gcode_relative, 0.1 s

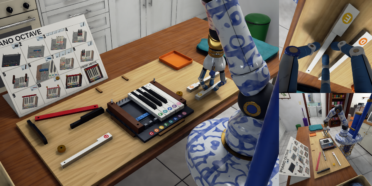R 356 -194 41, 0 0 -100, 100 5 0, 27, tips 0 -22 147, 19 11 147, -18 11 147. Base. Camera -248 689 765, 62 -51 -59, -64 -76 -2

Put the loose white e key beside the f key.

G91 G1 X0.6 Y0.2 Z-1.2 A0.0 B0.0 C0.0 S27.2
